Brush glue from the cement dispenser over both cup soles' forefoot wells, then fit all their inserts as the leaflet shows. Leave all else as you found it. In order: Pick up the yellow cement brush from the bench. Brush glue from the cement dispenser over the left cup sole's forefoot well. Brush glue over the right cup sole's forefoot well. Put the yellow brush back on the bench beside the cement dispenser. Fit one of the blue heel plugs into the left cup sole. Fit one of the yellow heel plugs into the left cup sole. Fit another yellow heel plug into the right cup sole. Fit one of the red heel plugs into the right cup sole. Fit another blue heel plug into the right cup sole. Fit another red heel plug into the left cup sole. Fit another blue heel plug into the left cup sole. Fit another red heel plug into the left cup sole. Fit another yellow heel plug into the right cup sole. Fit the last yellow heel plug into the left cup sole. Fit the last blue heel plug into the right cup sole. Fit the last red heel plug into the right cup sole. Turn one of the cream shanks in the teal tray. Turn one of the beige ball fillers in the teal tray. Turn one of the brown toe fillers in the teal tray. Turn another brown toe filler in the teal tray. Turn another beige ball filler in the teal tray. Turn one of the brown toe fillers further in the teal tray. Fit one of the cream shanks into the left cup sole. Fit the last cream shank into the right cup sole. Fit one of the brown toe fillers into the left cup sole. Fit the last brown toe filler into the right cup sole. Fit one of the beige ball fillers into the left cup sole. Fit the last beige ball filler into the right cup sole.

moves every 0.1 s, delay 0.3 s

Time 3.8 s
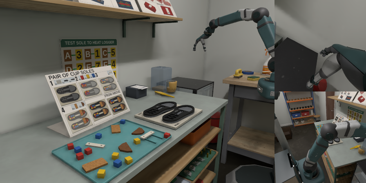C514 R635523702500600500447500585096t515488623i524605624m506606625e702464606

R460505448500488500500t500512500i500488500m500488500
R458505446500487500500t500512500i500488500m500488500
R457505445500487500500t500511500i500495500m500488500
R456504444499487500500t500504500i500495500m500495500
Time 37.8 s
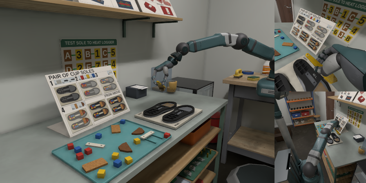C514 R533561536490591461406504533016t515531624i524562625m507563625e653504566

R537517464500494500500
R539518462500493500500i499495499m499490496
R538518462500493500500t502515495
R536517465500493499500
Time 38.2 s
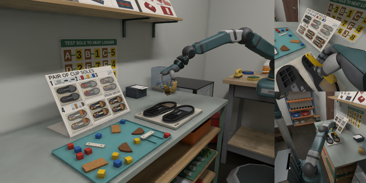C514 R543566526492591460404504528016t515531624i524562625m507563625e657496563

R527513473500495499500
R518508482500496499500t500515495m499491496
R509503491500498500500
hold
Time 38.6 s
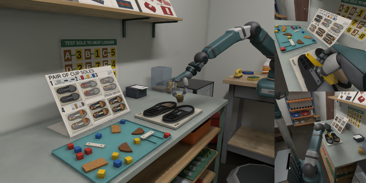C514 R558574512496591459402504518016t516532624i523562625m507563624e664489558

hold
hold
hold
hold
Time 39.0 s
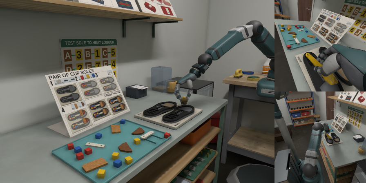C514 R562575508497591459401504516016t516532624i523563625m506563624e666487556

hold
R498506502499502500500
R496512504498503500500
R496515504497504500500
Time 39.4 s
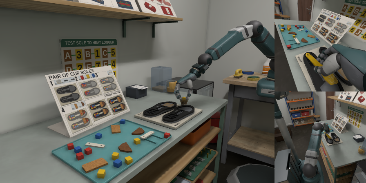C514 R562575508497591459401504516016t516532624i523563625m506563624e666487556

R497513502
R499511500499501500500
R499509499
R499507498
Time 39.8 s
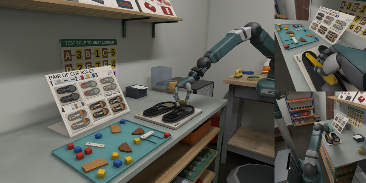C514 R560580509496590457402505520016t516532624i523563625m506563624e664489556

R500507499
R504504505
R509502512500501500500
R514500517500502500500t499515495i500494498
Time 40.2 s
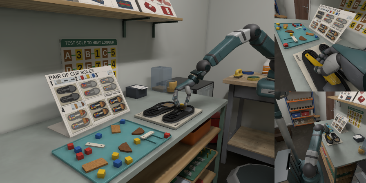C514 R560584509496590456402505520016t516532624i523563625m506562624e663492555

R516501516500502500500
R518501507500500500500t499517494i499493498m499490496
R518501496500499500500t500520493i499492497m499489495
R512501486500497500500t501522492i499491497m499487495
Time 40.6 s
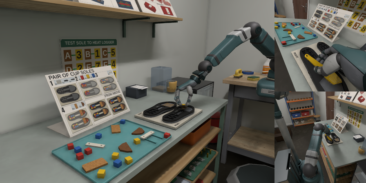C514 R564585514495590456403505522016t515531624i524562625m506563624e664489557

R505502480500497499500
R497502477500497500500t501516495i499495498m500491496
R491501479500498500500t501515496i499496499m500491497
R486499488
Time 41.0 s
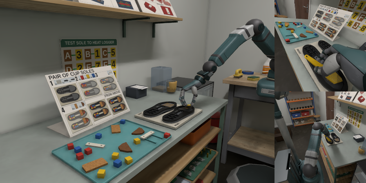C514 R570585511495590456402504519015t514532624i524562625m506563624e667485557

R484498498500501500500m500492497
R483497508500502500500
R485497514500503500500
R496499518499503501500t500516494i499493497m499491496
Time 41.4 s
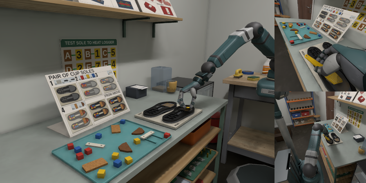C514 R565585505497590456402505517016t515532624i524563625m506563624e665489554

R508500519499503501500t500515495i499494498
R516500518500502500500
R517501514t500518494i499493498m500491496
R517502502500499500500t500517494i499494498
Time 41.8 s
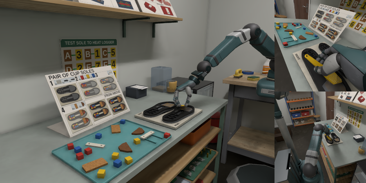C514 R561585511495590456402505521016t515532624i524562625m506563624e663491556

R517502490500498500500t500519493i499492498m500490496
R509500482500497500500t501521492i499491497m499488495
R499501478500497500500t501515495i499494498m499491497
R491501477500497500500
